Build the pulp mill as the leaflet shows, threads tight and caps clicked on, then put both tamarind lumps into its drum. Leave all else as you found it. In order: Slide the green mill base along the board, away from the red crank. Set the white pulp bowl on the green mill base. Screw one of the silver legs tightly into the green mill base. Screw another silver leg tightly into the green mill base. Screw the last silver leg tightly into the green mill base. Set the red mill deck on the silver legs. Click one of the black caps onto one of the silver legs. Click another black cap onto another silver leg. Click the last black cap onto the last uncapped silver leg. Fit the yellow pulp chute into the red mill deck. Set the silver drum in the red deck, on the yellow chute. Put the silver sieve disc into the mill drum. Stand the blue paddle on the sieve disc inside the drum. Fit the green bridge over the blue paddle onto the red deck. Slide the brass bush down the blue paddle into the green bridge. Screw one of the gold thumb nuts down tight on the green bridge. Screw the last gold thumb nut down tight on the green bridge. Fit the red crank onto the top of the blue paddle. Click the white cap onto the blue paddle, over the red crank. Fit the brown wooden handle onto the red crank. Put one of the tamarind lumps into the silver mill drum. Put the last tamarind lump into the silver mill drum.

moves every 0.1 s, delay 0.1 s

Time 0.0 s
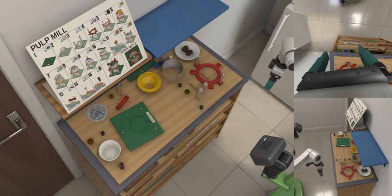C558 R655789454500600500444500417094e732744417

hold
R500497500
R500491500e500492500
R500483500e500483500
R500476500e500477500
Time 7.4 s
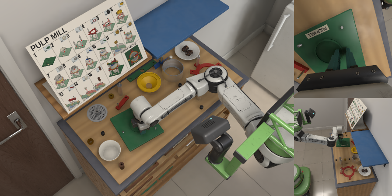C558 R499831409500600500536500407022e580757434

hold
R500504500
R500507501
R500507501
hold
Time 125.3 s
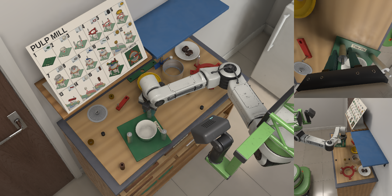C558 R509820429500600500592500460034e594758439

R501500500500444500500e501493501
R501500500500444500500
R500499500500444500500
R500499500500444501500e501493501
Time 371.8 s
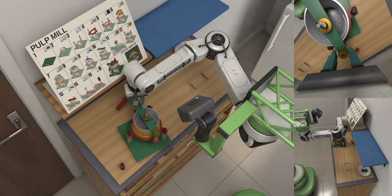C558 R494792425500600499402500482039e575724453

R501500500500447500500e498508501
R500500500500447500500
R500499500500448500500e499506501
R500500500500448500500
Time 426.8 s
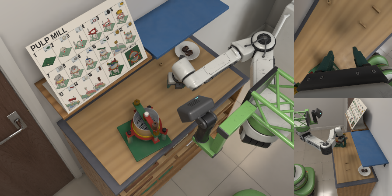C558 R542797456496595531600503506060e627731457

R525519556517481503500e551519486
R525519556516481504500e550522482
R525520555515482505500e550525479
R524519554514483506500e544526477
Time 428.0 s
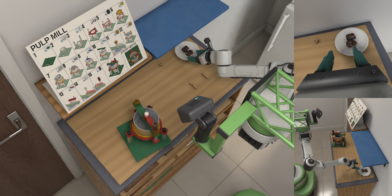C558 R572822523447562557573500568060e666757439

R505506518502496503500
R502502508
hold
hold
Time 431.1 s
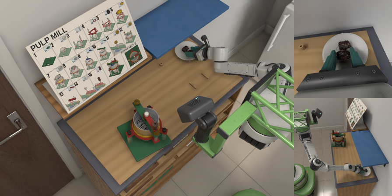C558 R568831538441557556569500573043e654766445

hold
R500500500500500500497
R500500500500500500496
R500500500500500500508
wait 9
R500500501
hold
hold
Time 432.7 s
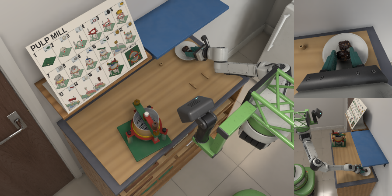C558 R568831538440557556569500573042e654766445

hold
R500498500
R500495499
R499493498500501500500
R498492495499502500500
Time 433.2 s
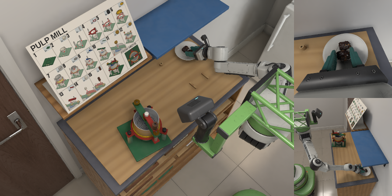C558 R568830538441557557569500572042e654765445

R496491491498504499500
R494490486497507497500
R491489479496510496500e504499497
R488486472495513495500e503497498
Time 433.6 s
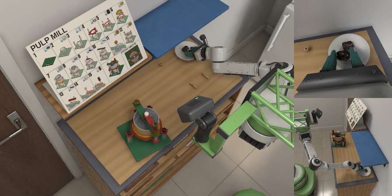C558 R566827533447561559574500567042e656763444

R486482465493517495500
R483480459492520494500
R482477453490522494500
R481476450489523495500
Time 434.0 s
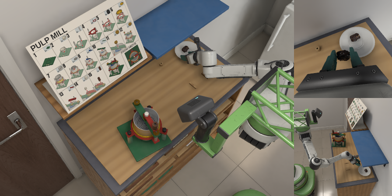C558 R560819518467570563589500546042e655760445

R480477446487525496500
R479477443486526496500
R479478440486527497500
R480480439486527498500
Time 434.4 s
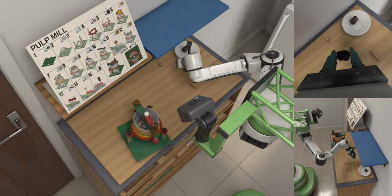C558 R551809495492582557599501512042e643753453

R479483438486526500500e451487514
R477485437486525501500
R475484437487525502500
R473485437487525503500
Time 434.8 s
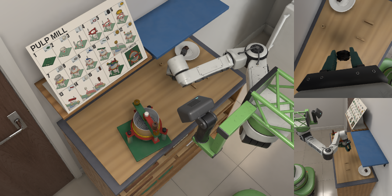C558 R542802470510591540597501475042e624749459

R472484437487524505500
R472484437488524506500
R471483437488525507500
R470483438489525507500
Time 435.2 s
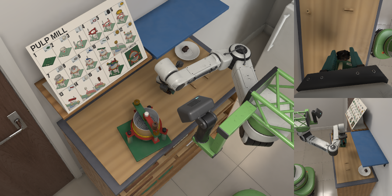C558 R532796447513597523585501447042e606752460

R470483440490524508500
R471484443491522509500
R476487453492518508500
R481490464494514506500
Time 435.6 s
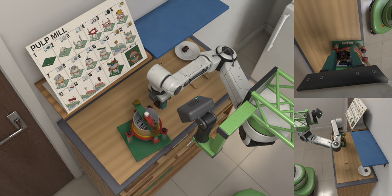C558 R519789421505600505560501420042e590753459

R487495477496510504500
R492499486498506503500
R497504494
R499508497
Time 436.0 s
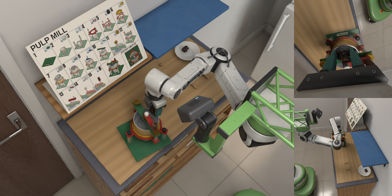C558 R514787412500600500549500413042e583753457

R500511499
R500512500
R500512500
R500512500
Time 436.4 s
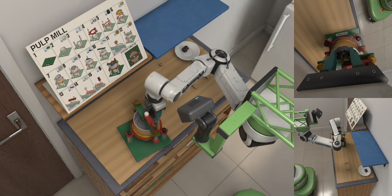C558 R514792412500600500549500413042e583756457

R500508500
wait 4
R500499500500500500510
R500499500500500500509
hold
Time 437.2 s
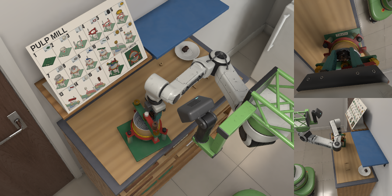C558 R514794412500600500549500413042e584758457

hold
hold
hold
hold
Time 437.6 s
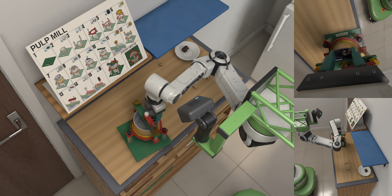C558 R514794412500600500549500413051e584758457

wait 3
R501498500
R501495501e502490502
R502493504500500500509e506481504
R504492509e511475505
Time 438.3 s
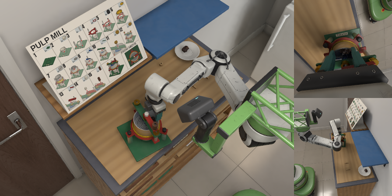C558 R514794412500600500549500413051e584757457

R507492517499502501500e522472507
R511491526499503501500e529470506
R515491536499506502500e538481506
R519491546498509504500e547495505
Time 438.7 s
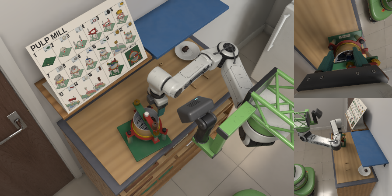C558 R517790419499600499547500412060e592745459

R522495553497513506500
R523498557497517508500
R523505558497521510500
R522511557498523512500
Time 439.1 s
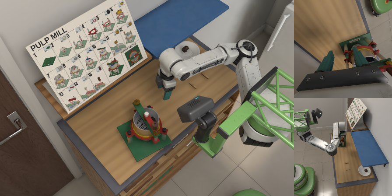C558 R525788437492600497534500406060e614747460

R521516556499525512500e549528488
R520520556500525512500e544531485
R520522556501525512500e535541482
R520524556502524512500e529541481
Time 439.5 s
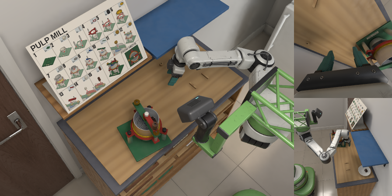C558 R535794464473596501496500400060e634759455

R520525555503522511500
R521525555503521510500
R520525555504519509500
R520525556504517507500e508522487
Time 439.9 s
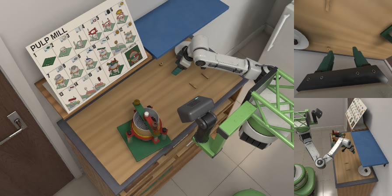C558 R544805487460591515464499407060e644775447

R521524556504515506500e503516491
R522522557504513505500e499513494
R521522556504511505500e495510498
R521520557503509504500e491505502
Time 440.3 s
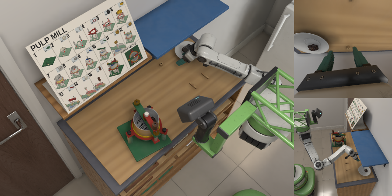C558 R554815511457586529444499417060e646782443

R520518555503507503500e488500506
R518516552503505502500e485496509
R514512543502504501500
R510508531
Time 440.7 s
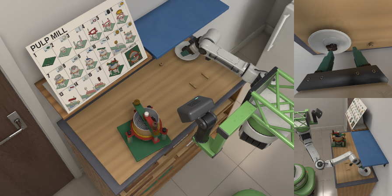C558 R563823533456582536435499424060e642783445

R505504519
hold
hold
hold
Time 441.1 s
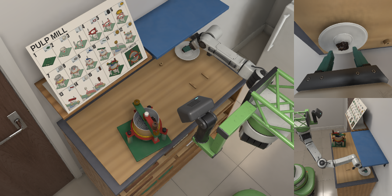C558 R566826542457582538434499425060e637781448

hold
hold
hold
R497505502
R494510504
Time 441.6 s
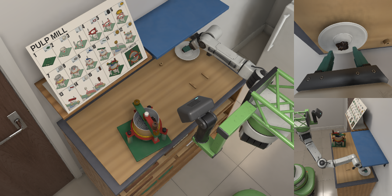C558 R566826542457582538434500425060e637781448

R492513506
R492513506
R494510505
R497507503
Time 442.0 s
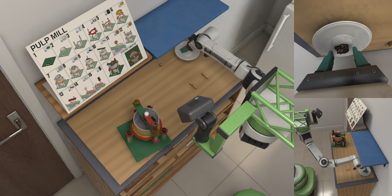C558 R563831545457582537434500425060e633782449

hold
R499501500
hold
R500499500500500500497
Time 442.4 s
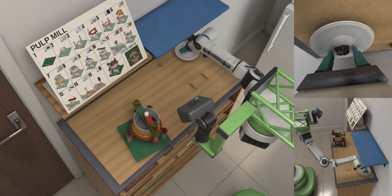C558 R562833545457582538434500425060e631783449

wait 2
R500500500500500500496
hold
R500500499500500500497
hold
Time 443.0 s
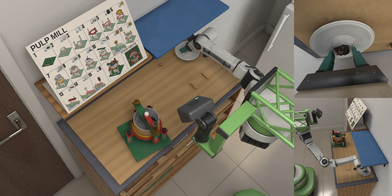C558 R562832546457582538434500425056e631783449

R500500500500500500497
hold
R500499500500500500497
hold
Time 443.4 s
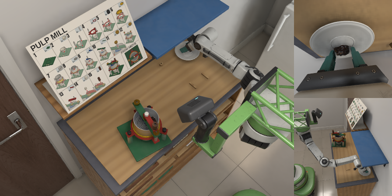C558 R562833545457582538434500425050e631783449

R500499500500500500497
hold
R500500500500500500497
hold
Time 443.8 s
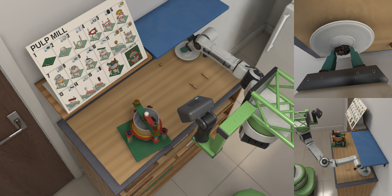C558 R562832545457582538434500425044e631783449

hold
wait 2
R500497500
R500495499
R500492497
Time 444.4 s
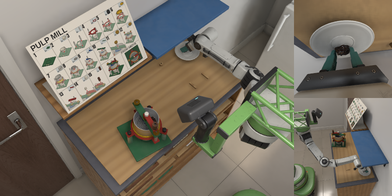C558 R562832545457582538434500425043e631783449

R499492494
R496492488e510499497
R493492480500499500500
R489487466499498499500
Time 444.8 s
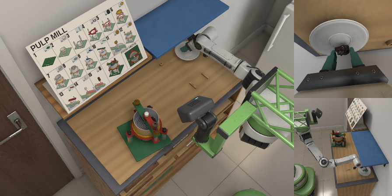C558 R561829543457582538434500425043e633782449

R484483453499497499500
R480480445499496499500e518507489
R478480442498495498500e513503493
R475479441498494498500e508499497
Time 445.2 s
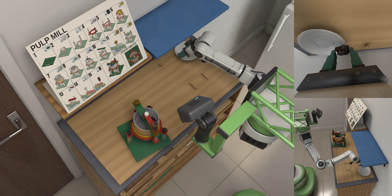C558 R555823525457583536437500423043e641785444

R474478442498493497500
R473477442497492497500
R472478442497491496500e492491508
R471477443497490496500e488486512
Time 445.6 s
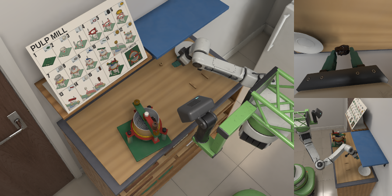C558 R544814501457585529444500417043e642785444

R470476444497489496500e483483515
R469477444497489495500e477483516
R468477445497488494500e470479518
R467476445497487494500e465477518
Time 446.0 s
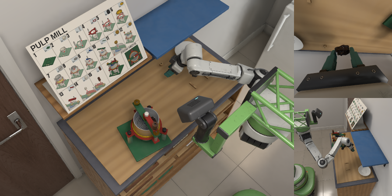C558 R532804478459589520457500410043e636779449

R467476446497486494500e461476517
R467477446498486493500e456473516
R467477447498485493500e450472513
R467477447498484492500e448470510
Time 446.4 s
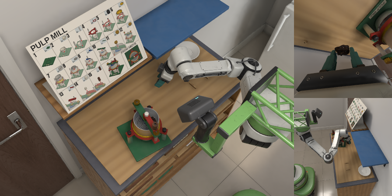C558 R518795455464593510475500403043e620768457

R467478448499483492500
R467479447500481491500
R467480446500480491500
R469483445500479490500e436471488
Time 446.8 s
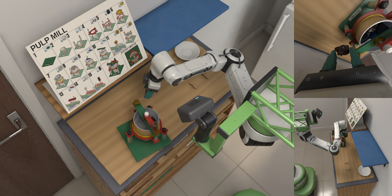C558 R505787436473596502496500400043e596756459

R473488445502477489500e440463484
R484498448503478489500
R495507455503480491500e464478484
R505513468502485493500
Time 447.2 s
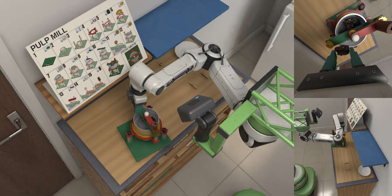C558 R493781411491600498531501405043e571743453

R509512481502489495500
R508511491501493497500
R504511497501495498500
R501512499
